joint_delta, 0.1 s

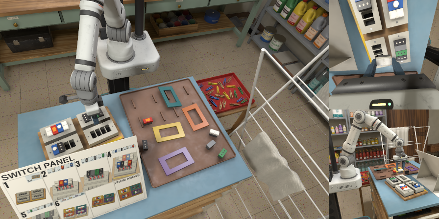R joints 26 23 109 0 49 61, 503 -215 989, 0 1 -100, -100 -5 0, 44. Torso joints 505. Base. Camera 1052 -190 1779, -51 28 -81, 35 93 10

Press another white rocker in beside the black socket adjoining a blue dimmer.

R539546426497524438491 B500500500
